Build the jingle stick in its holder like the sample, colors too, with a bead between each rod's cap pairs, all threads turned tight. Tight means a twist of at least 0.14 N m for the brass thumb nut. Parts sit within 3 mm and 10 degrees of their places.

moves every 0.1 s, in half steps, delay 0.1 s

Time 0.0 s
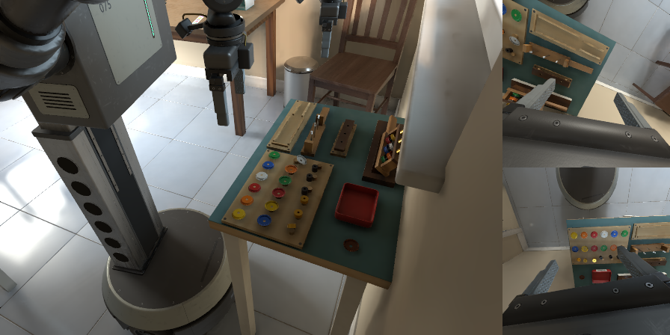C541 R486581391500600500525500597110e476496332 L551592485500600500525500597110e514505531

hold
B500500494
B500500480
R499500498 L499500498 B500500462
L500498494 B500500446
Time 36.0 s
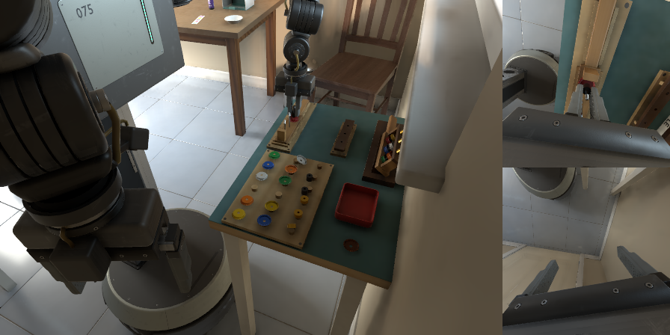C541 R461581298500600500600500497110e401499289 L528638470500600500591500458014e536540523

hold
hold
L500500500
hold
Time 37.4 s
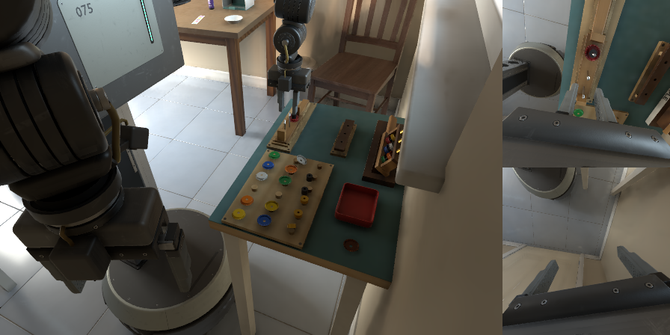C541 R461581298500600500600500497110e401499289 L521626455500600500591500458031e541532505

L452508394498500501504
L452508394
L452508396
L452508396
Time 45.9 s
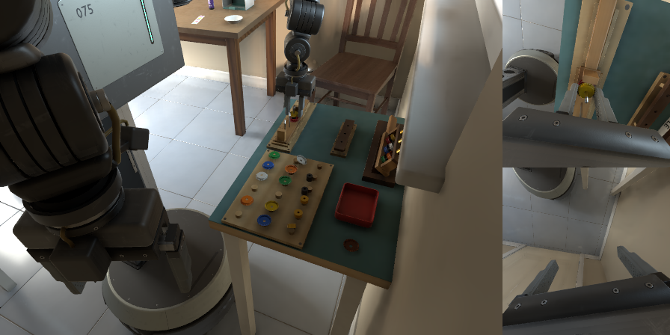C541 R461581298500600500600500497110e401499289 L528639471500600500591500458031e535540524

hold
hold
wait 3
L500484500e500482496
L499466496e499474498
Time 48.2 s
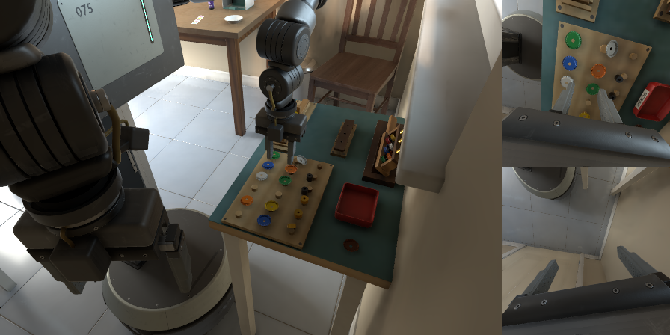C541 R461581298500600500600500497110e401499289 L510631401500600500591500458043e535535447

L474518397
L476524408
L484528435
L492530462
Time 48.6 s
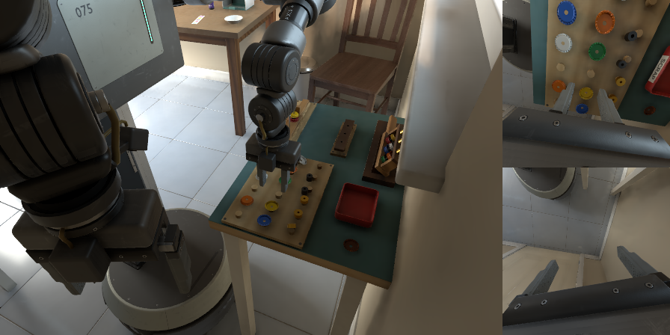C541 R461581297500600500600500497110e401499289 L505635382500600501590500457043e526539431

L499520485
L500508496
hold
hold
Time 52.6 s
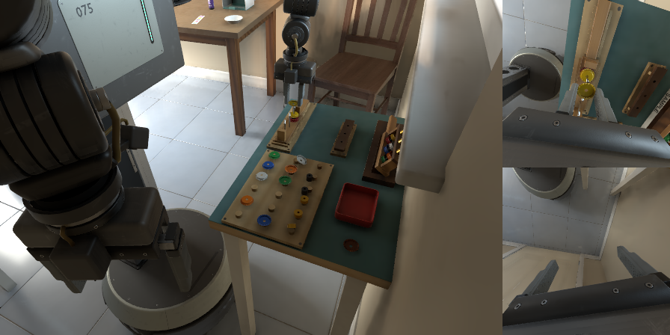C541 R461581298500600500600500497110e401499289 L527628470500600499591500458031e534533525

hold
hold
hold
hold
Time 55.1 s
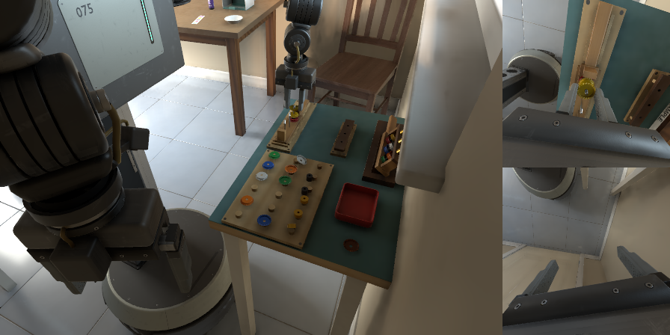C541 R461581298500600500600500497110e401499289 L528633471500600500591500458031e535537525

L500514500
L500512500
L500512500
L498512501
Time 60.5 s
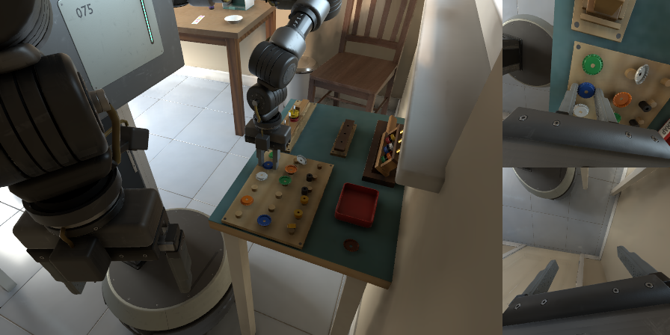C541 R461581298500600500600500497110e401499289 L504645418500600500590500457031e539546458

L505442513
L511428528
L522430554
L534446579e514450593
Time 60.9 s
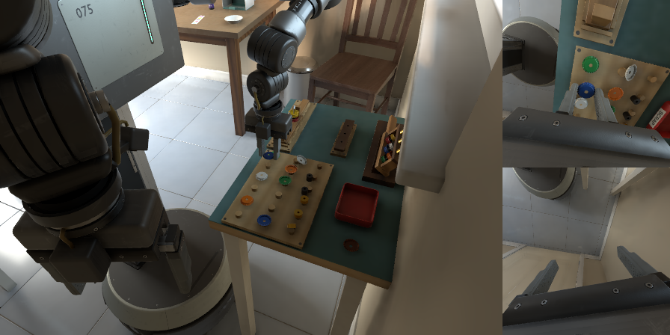C541 R461581297500600500600500497110e401499289 L505635420500600500590500457031e540540462

L541468598e514462617
L543480603e506478624
L544486605e498490631
L543490603e491496636
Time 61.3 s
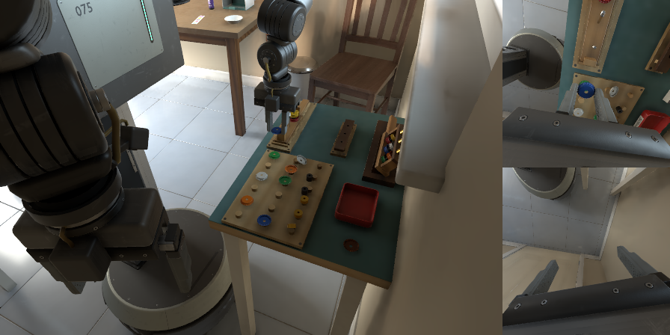C541 R461581298500600500600500497110e401499289 L514627439500600500590500457031e543532489

L541494598500498500500e483496624
L538502588e479504615
L529512566
L517518540
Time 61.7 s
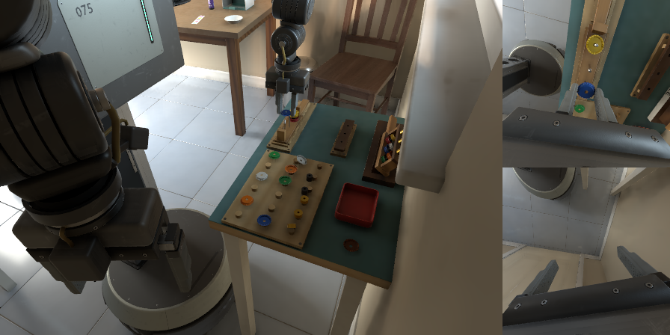C541 R461581298500600500600500497110e401499289 L522626458500600499591500458031e539532511

L508514516
hold
hold
hold
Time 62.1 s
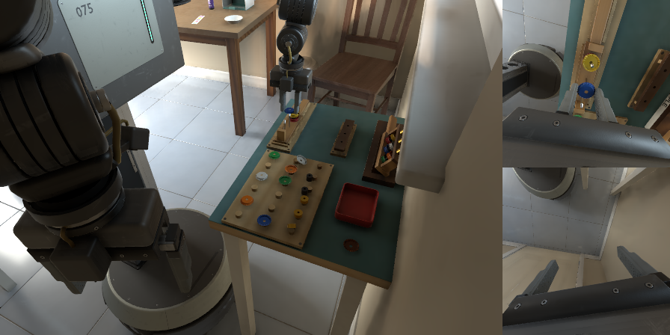C541 R461581298500600500600500497110e401499289 L523629461500600500591500458031e539534514

hold
L500502500
hold
L498506501
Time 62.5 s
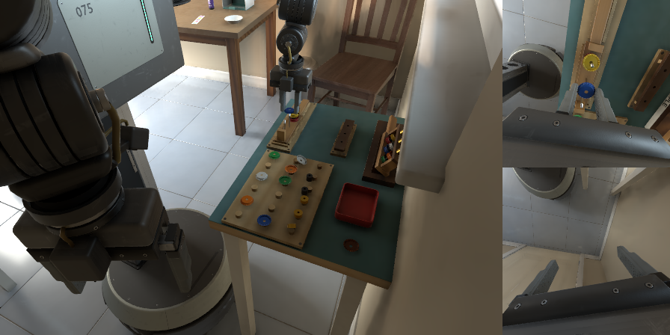C541 R461581298500600500600500497110e401499289 L523629461500600500591500458031e539534514

L498508501
L499512503
L500512500
L500512500
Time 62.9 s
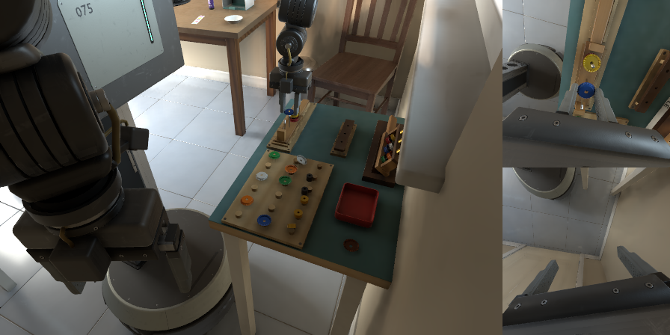C541 R461581298500600500600500497110e401499289 L523630461500600500591500458031e539535513

L500512500
L500512500
L500512500
L500512500
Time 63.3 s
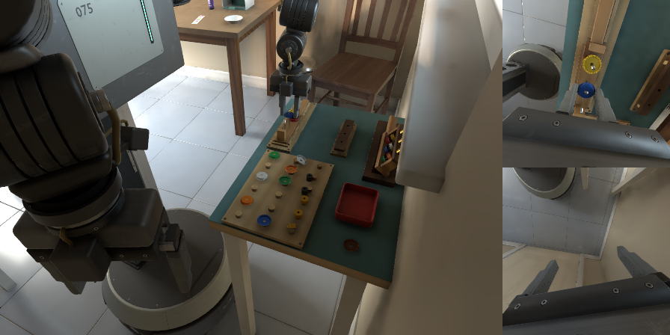C541 R461581298500600500600500497110e401499289 L523633461500600500591500458031e539537513

L500512500
L500512500
L500512500
L500512500
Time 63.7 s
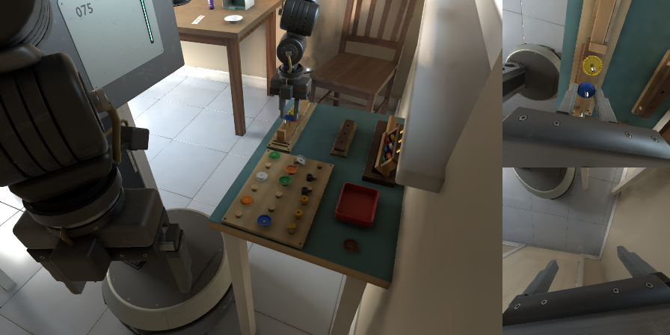C541 R461581298500600500600500497110e401499289 L523635461500600500591500458031e539538513

L500512500
L500512500
L500512500
L500512500
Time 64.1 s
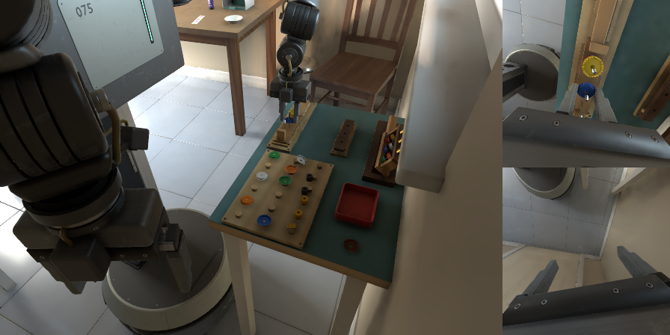C541 R461581298500600500600500497110e401499289 L523638461500600500591500458031e539541512

L500512500
L500512500
L500512500
L500512500
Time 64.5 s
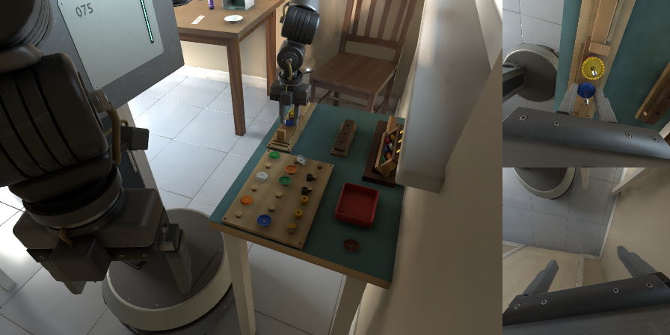C541 R461581298500600500600500497110e401499289 L523640461500600500591500458031e540542512

L500512500
L498510501502500499512
hold
L500502500
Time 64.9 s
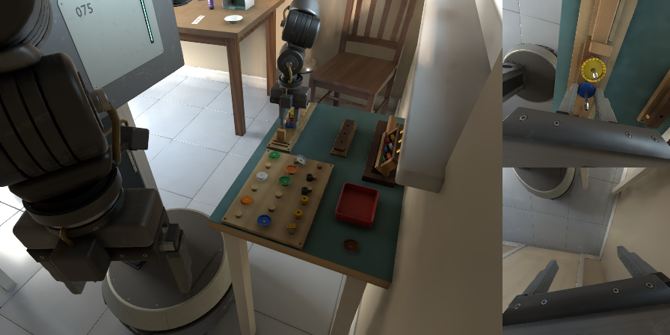C541 R461581298500600500600500497110e401499289 L523642461500600500591500458032e540544511

hold
hold
hold
L500482500
L499462498
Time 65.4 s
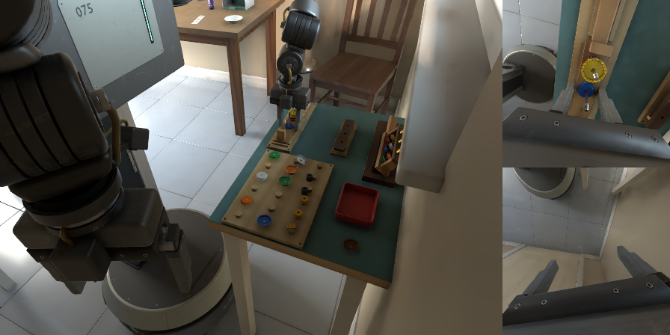C541 R461581298500600500600500497110e401499289 L523643461500600501591500458043e540544511

L496434491e500450500
L494420479e503436484
L485430444
L477456410500502500500
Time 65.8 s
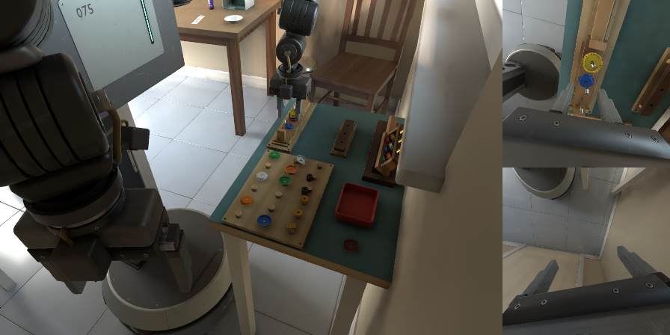C541 R461581298500600500600500497110e401499289 L523632459500600500591500458043e540536511

L470484387
L472500380
L470508381e505502366
L469510383e496502371
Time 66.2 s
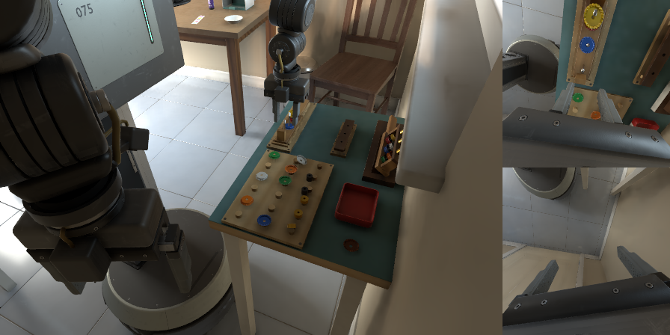C541 R461581297500600500600500497110e401499289 L517627437500600501590500457043e543532482

L469508383e488506376
L469510383e482510383
L471510383e475510388
L470508381e466510387
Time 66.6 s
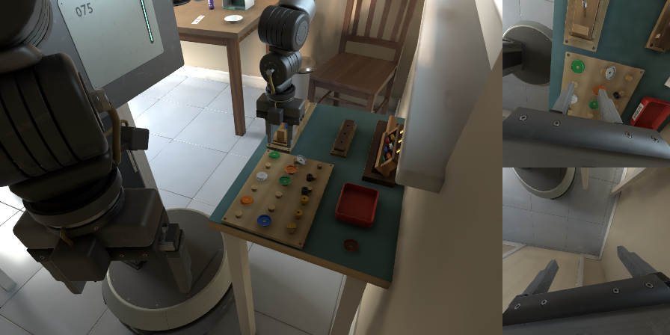C541 R461581298500600500600500497110e402499289 L512628418500600500590500457043e541533464

L469508383e462512394
L469508383e458512400
L470510385e450512401
L472512385e448514406
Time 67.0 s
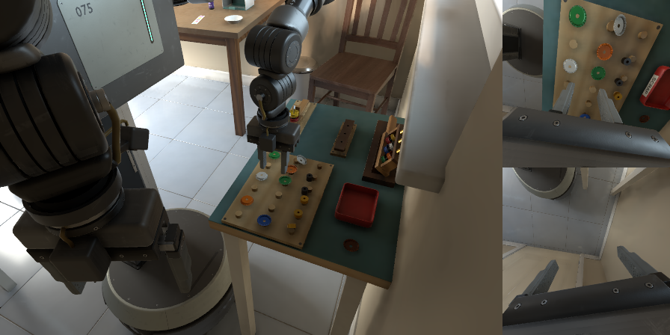C541 R461581298500600500600500497110e401499289 L505631392500600500590500457043e530536437

L474518392e444518412
L476526402e444524420
L483530432e455524442
L489530459
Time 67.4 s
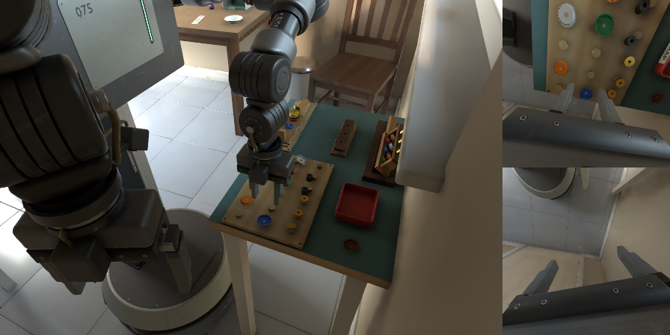C541 R461581298500600500600500497110e401499289 L500634372500600501590500457043e519540422

L496520484
hold
hold
L501500502498500501500
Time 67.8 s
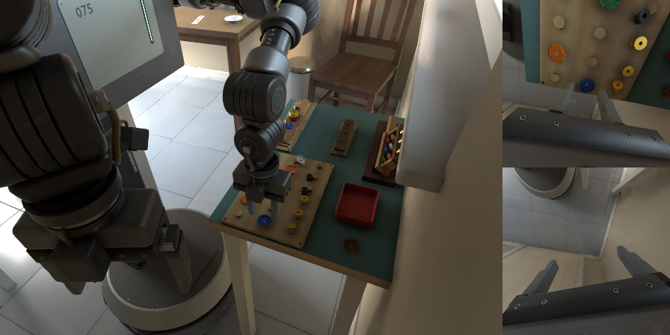C541 R461581298500600500600500497110e401499289 L499638368500600500590500457043e517542420

hold
hold
L502510499
L502522499
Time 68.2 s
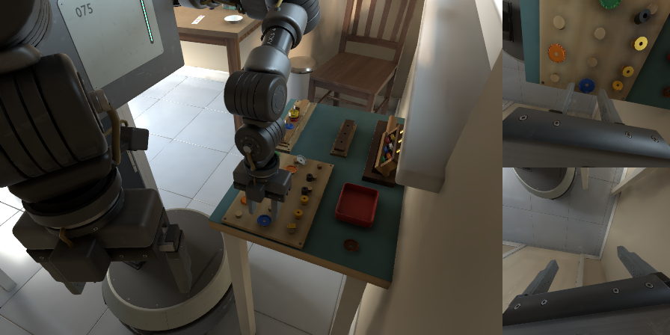C541 R461581298500600500600500497110e401499289 L499638368500600500590500457043e518542420

L500528500
L500526500
L500518500
hold
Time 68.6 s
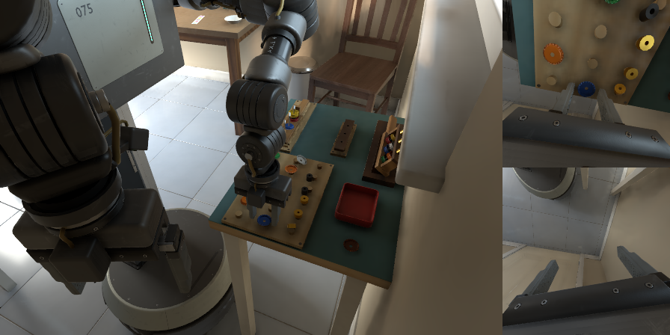C541 R461581298500600500600500497110e401499289 L499643368500600500590500457043e517546420

hold
L501500502500500500460
L501500502500500500460
L500500500500500500460
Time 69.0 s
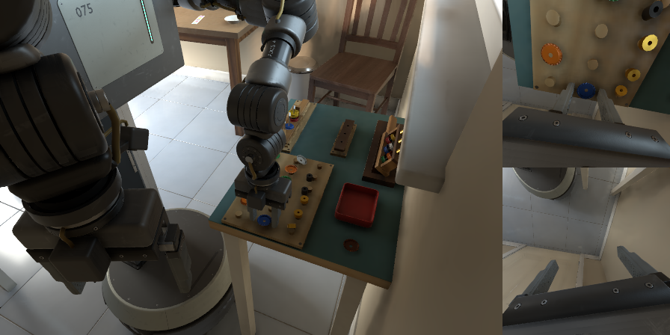C541 R461581298500600500600500497110e401499289 L499643368500600500590500457035e517546420

L500498500500500500465
hold
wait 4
L499486503
L502470510
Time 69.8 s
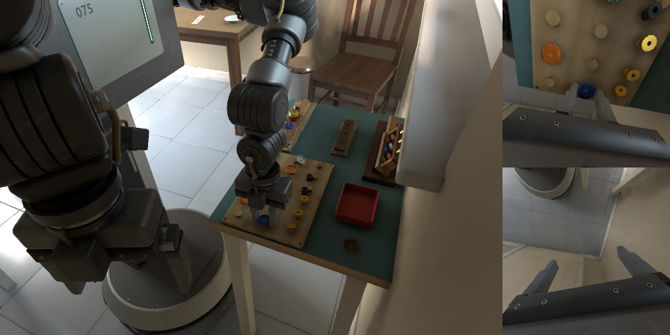C541 R461581298500600500600500497110e401499289 L499643368500600500590500457031e517546420

L508452531
L515448556
L520454582
L525466600e556466581
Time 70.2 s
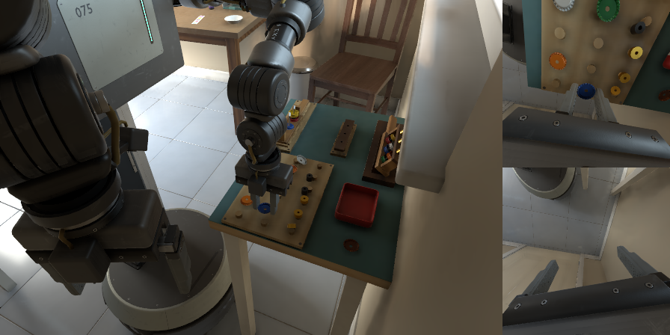C541 R461581297500600500600500497110e401499289 L501636373500600499590500457031e522541425

L528478609e555472588
L527486612
L527490612
L527490612
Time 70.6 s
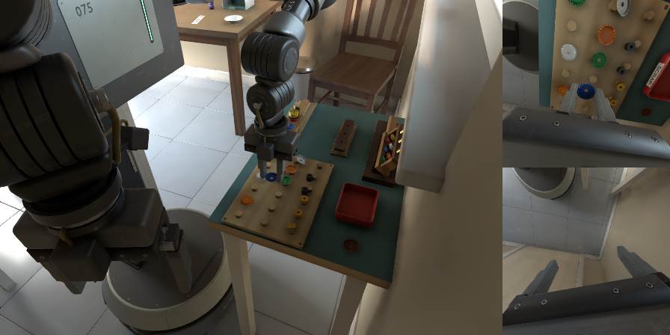C541 R461581298500600500600500497110e402499289 L506631393500600499590500457031e533535442

L529490611
L527492612e528488603
L526492610e522488605
L526490610e519484613
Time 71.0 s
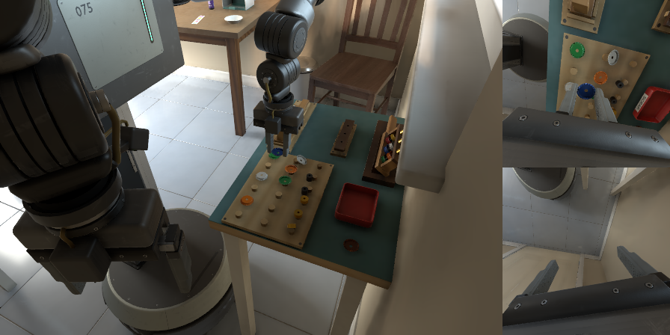C541 R461581298500600500600500497110e401499289 L512629417500600499590500457031e541533467

L528488609
L527490612
L526490610
L526492610
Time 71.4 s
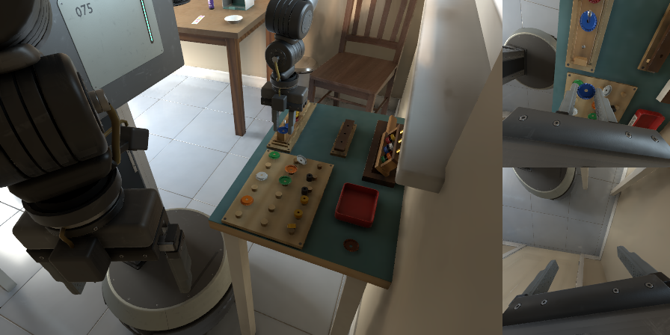C541 R461581298500600500600500497110e401499289 L517626439500600499590500457031e543531491

L526496603
L523502594
L517512568e481510574
L510520543e488512547
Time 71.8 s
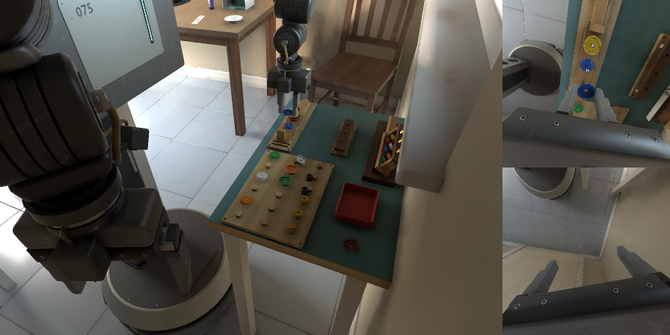C541 R461581298500600500600500497110e401499289 L522626456500600499590500457031e540532508

L504516518e496504518
Le500500504
hold
L500500500
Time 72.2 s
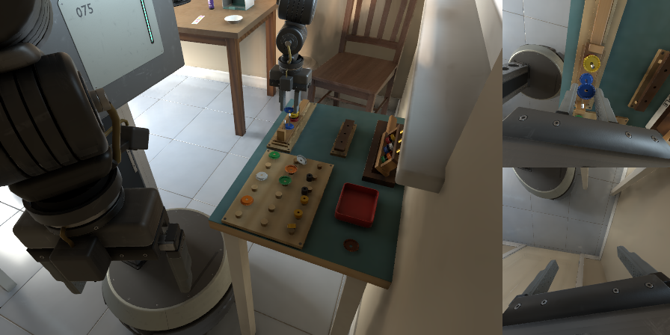C541 R461581298500600500600500497110e401499289 L523629462500600500590500457031e539533514

hold
hold
L502500499
L501504497
L499508498
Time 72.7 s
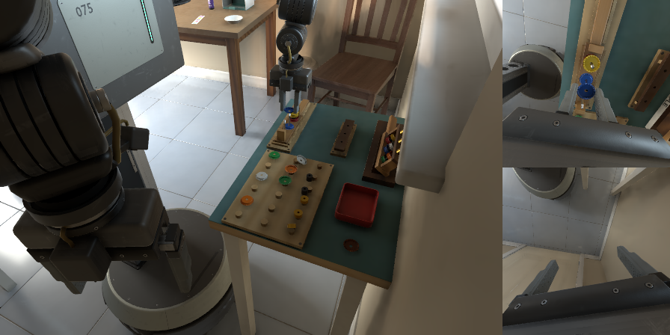C541 R461581298500600500600500497110e401499289 L523629462500600500590500457031e539534514

L500512500
L500512500
L500512500
L500512500
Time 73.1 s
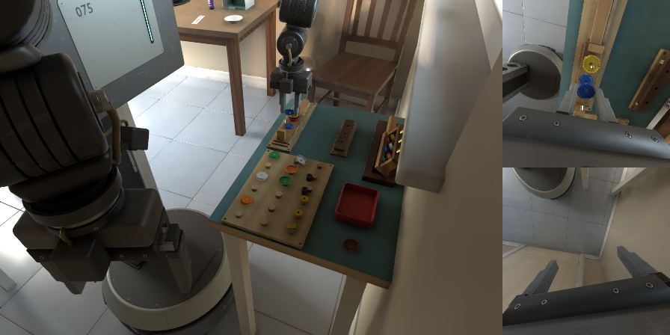C541 R461581298500600500600500497110e401499289 L523631461500600500590500457031e539535514

L500512500
L500512500
L500512500
L500512500
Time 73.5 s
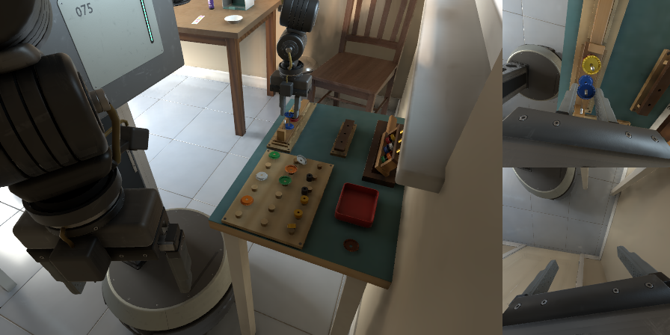C541 R461581298500600500600500497110e401499289 L523633461500600500590500457031e539537513

L500512500
L500512500
L500512500
L498512501
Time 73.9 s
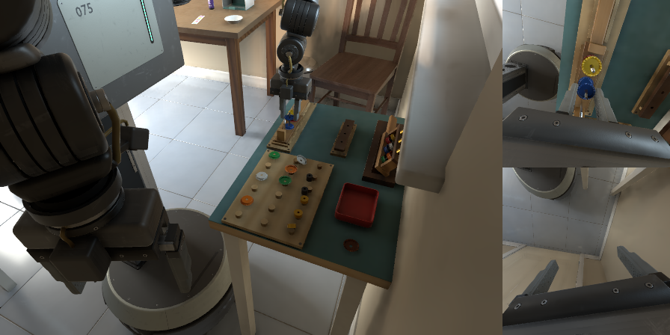C541 R461581298500600500600500497110e401499289 L523636461500600500590500457031e539539513

L498514501
L500514500
L500512500
L500512500
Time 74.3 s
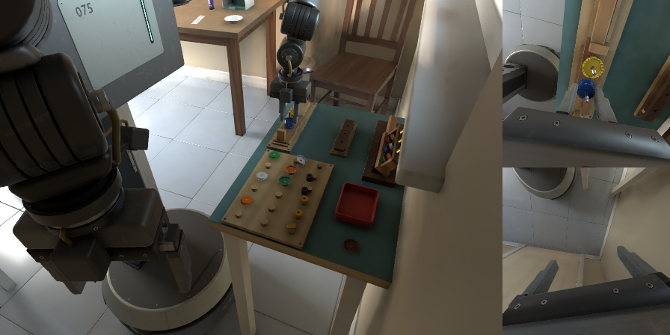C541 R461581298500600500600500497110e401499289 L523638461500600500590500457031e539541513

L500512500
L500512500
L500510500500500500512
hold
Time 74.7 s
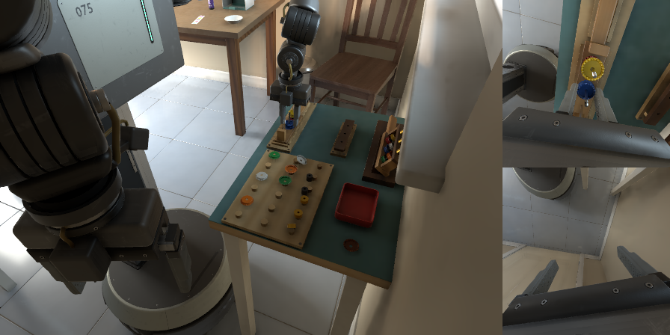C541 R461581298500600500600500497110e401499289 L523641461500600500590500457031e540542512

hold
hold
hold
hold
L500484500
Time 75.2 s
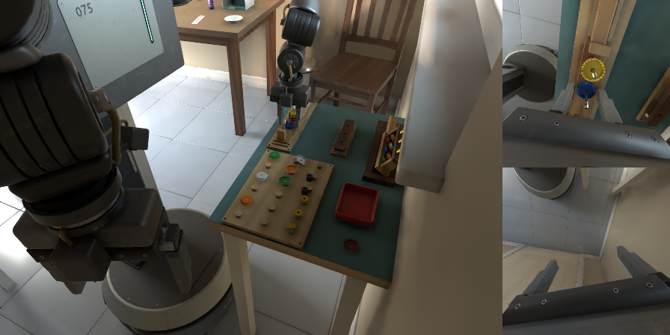C541 R461581298500600500600500497110e401499289 L523641461500600500590500457043e540543512

L499464498
L501438487
L502426471500502500496
L506440438500522500500e512448442
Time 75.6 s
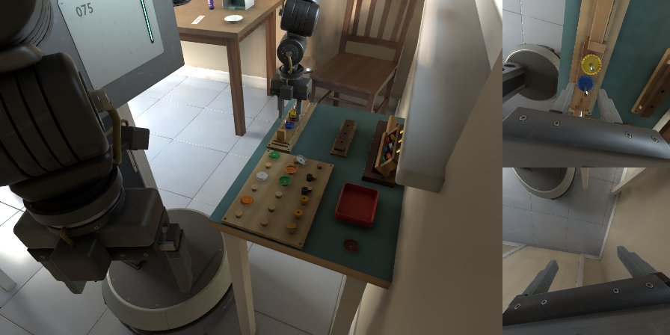C541 R461581298500600500600500497110e401499289 L524633460500600499590500457043e539539513

L512466406500544500492
L515490386500556500500
L515502381500556500497
L513510382500554500500
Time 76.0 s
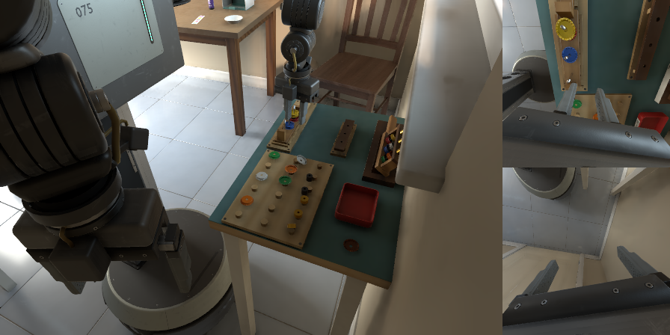C541 R461581297500600500600500497110e401499289 L526627439500600500572500431032e543532492

L514512384499552498497
L514514384499552498500
L513516386499552498500e486504388
L512526395500548500500
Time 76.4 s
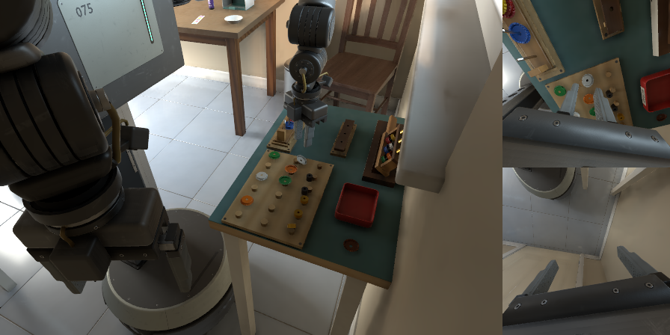C541 R461581298500600500600500497110e401499289 L528629420500600500548500412029e542533475

L512536412500540500500
L508540441500524500500
L505538468497510499497
L503524490
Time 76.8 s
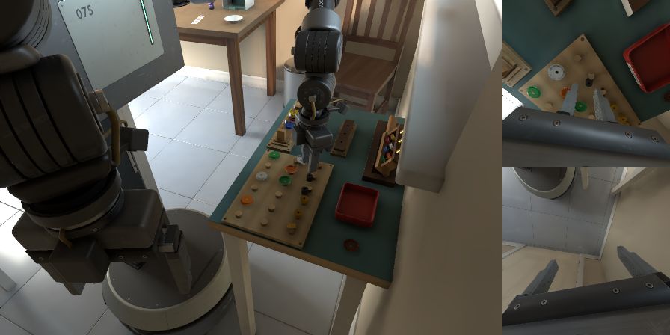C541 R461581297500600500600500497110e401499289 L530637404500600500526500403029e539538456

hold
hold
hold
hold
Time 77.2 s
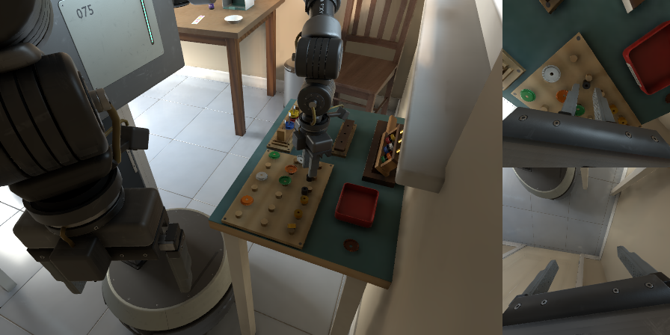C541 R461581298500600500600500497110e401499289 L530638403500600499526499403026e539539456

L500500500
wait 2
L498510501
L498522501
L498532501
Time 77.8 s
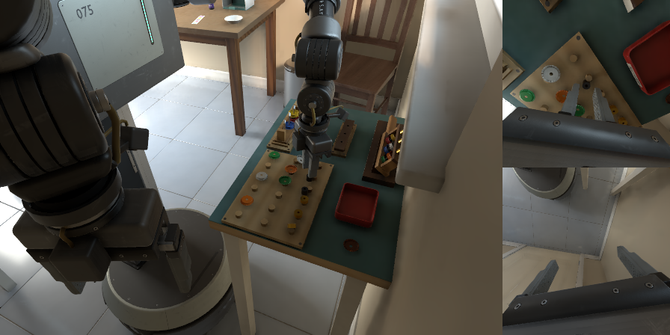C541 R461581298500600500600500497110e401499289 L530640403500600499526499403026e539540456

L500530500
L500520500
hold
hold
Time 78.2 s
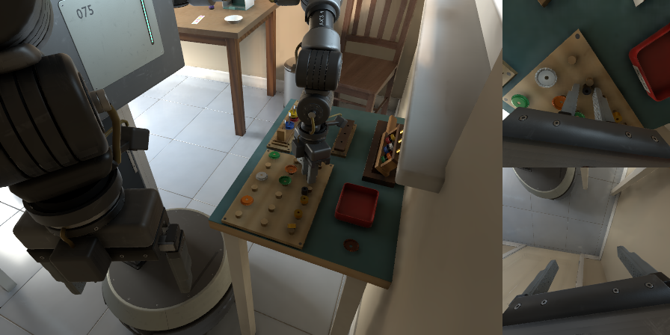C541 R461581298500600500600500497110e401499289 L530644403500600499526499403026e539543455

L500498500502500499474
hold
hold
hold
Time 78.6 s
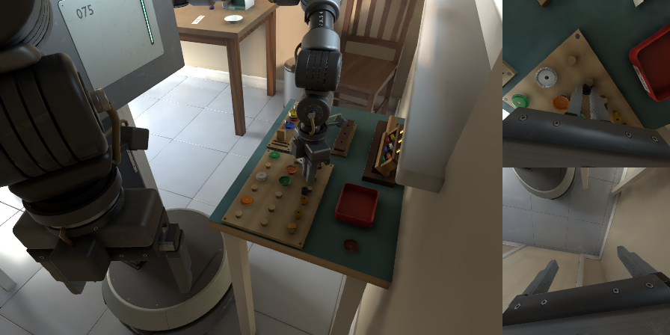C541 R461581298500600500600500497110e401499289 L530644403500600500526500403014e538543455

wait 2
L500486500
L498466501
L498440511
L497424527500496500500e510442537
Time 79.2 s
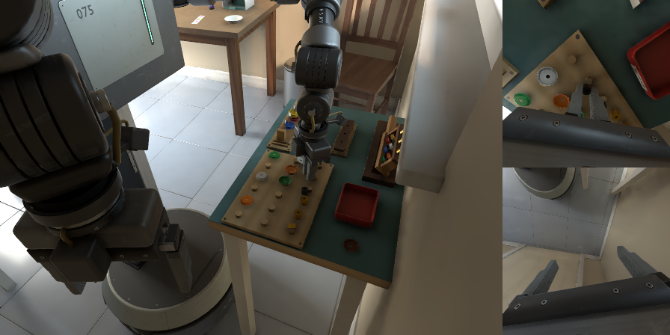C541 R461581298500600500600500497110e401499289 L530640403500600500526500403014e539539456

L493428556498480501500e512442560
L489444583501462502500e516460584
L486466606501450502500e516480601
L487478612501446502500
